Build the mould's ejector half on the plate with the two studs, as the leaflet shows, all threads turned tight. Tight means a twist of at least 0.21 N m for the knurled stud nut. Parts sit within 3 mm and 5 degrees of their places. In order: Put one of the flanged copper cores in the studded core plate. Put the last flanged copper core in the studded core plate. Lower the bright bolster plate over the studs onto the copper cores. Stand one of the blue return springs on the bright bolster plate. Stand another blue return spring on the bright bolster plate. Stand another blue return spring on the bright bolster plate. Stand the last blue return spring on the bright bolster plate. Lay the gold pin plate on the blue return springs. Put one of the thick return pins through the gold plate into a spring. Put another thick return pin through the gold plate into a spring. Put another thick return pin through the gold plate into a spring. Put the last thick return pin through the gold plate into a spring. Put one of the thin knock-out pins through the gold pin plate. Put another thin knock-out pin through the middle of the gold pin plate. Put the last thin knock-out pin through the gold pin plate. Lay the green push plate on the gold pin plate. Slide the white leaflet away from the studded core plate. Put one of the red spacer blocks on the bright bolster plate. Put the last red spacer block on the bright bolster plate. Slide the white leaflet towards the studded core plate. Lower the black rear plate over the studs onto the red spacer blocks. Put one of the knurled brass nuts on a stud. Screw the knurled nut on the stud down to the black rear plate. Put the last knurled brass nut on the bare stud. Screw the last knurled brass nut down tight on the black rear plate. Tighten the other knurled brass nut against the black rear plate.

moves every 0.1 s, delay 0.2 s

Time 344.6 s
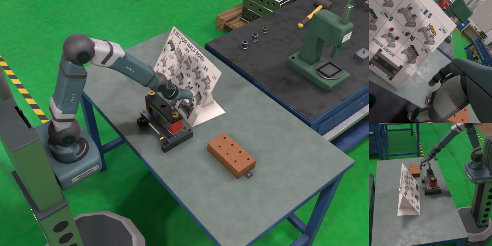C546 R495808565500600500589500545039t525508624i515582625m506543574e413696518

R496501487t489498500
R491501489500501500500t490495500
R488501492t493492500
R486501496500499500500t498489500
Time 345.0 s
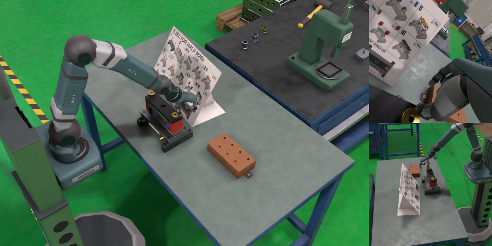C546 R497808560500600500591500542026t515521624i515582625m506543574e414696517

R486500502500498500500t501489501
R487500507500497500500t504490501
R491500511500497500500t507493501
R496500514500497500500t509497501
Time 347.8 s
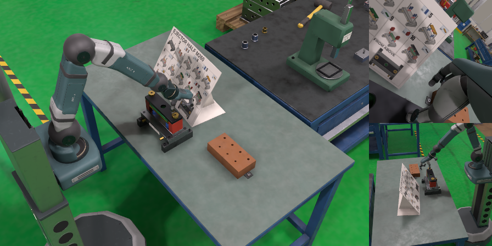C546 R495808565500600500589500546042t526506624i515582625m506543574e413696518

R497501485500502500500t489501500
R492501488t489496500
R487501493t489492500
R485501497t492488501
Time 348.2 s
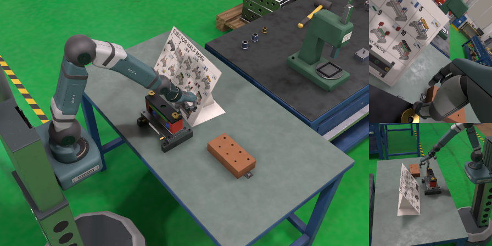C546 R497808560500600500591500542026t521522623i515582625m506543574e413696517

R485502502500498500500t497485501
R486501507499497500500t502485501
R490501511500496500500t505487501
R496500514500497500500t509493501
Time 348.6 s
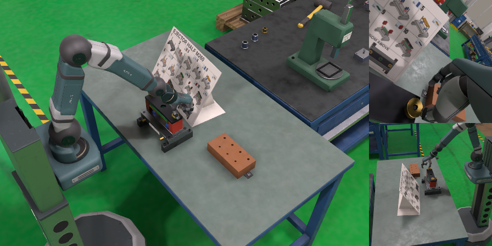C546 R493808558500600500591499542030t505518623i515582625m506543574e410694516

R502500514500498500500t511499501
R507500512t512503501
R511500508t509507501
R514500503500501500500t505510501
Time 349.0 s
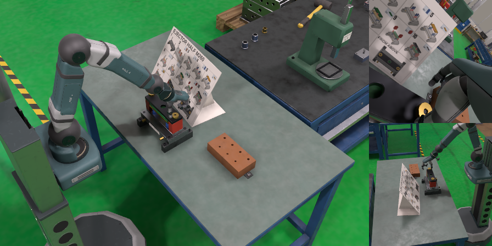C546 R490808563500600500588500547047t510501624i515582625m506543574e410695517

R514500497500502500500t502512501
R513500493500503500500t497513500
R509500489500503500500t493511500
R504500486500502499500
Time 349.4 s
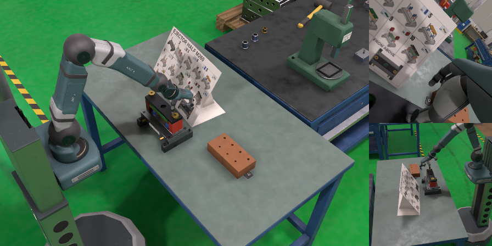C546 R495808565500600500589500546043t525505624i515582625m506543574e413696519

R497500485500502499500t488501500
R493501488t488497500
R493501493t489492500
Rt493488500
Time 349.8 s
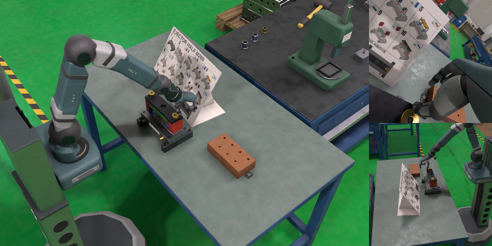C546 R497808560500600500591500542026t521522624i515582625m506543574e413696517

Rt497487500
R498501499t500487501
Rt502487501
R497501499t504490501
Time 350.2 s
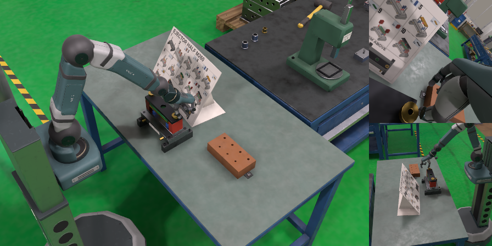C546 R496808558501600500591499541029t510518623i515582625m506543574e412695516

R494501499t505494500
R489501499t506496500
R486501502500499500500t508497500
R487500507500497500500t509499501
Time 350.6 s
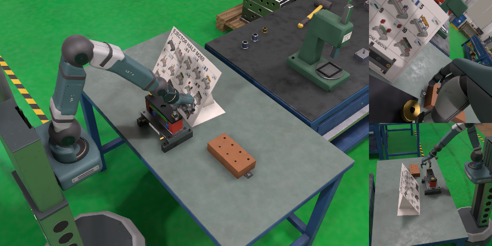C546 R495808558500600500591500542040t509508624i515582625m506543574e412695516

R492500512500497500500t506503501
R495500513500497500500t504505501
R493498508t502505500
R490495501500499500500t501506500
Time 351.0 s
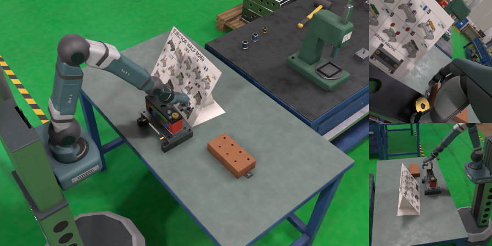C546 R490808561501600500589500545043t517505624i515582625m506543574e409694516

R492488497t498503500
R496484497t497504500i500495500
R498489494500501500500t497511500
R497499489500502500500i500495500
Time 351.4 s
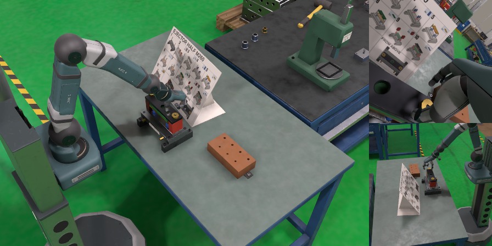C546 R487806562501600500588499547037t518510625i515582625m506543574e406693515

R496510489500502501500t500503500i500495500
R497518492t500503500i500495500
R499514496500501500500t500505499i500493499
R500506498t500502500i500498500
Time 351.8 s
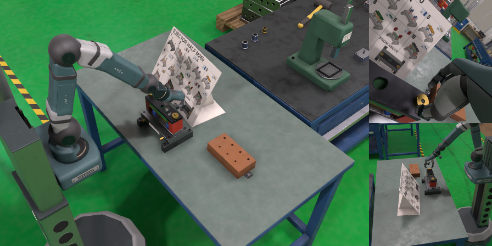C546 R486805559500600500589500545025t515520625i515576625m506543574e404692513

R500500499500500500500t500506499i500493499m500500499
R500500500t500499500i500501500m500500501
Rm500500501
hold
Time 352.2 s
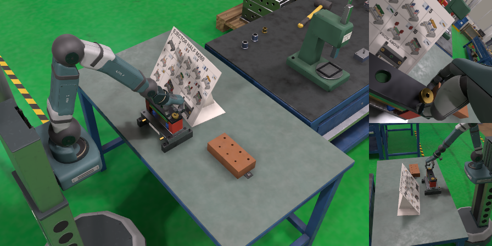C546 R485808557500600500590500544019t515523624i515570625m506543574e406693514

R500500500
R500501500
hold
hold
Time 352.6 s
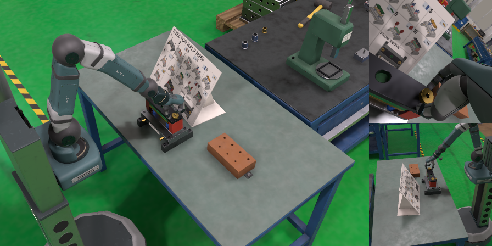C546 R485809558500600500590500544021t515522624i516572625m506543575e406693514

hold
Rt500505500i500497500
hold
Ri500496500
Rt500504500i500497500
Ri500497500
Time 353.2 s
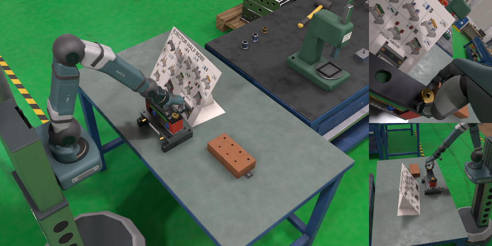C546 R485809558500600500590500544016t515525624i516570625m506543575e406693514

Rt500499500i500496500
Rt500502500i500499500
Rt500508498i500493498m500500498
R500500500t501515496i501488496m500500497
Rt501515495i502486496m500500497
Rt501515496m500500497
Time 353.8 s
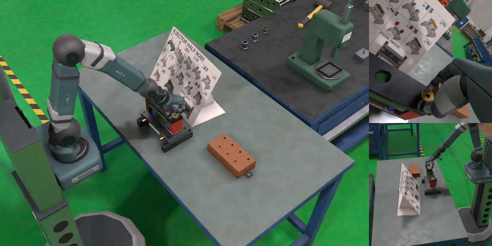C546 R485809558500600500590500544012t515528624i515567625m506543573e406693514

Rt501515496m500500497
Rm500500497
Rm500500497
hold
Rm500500497
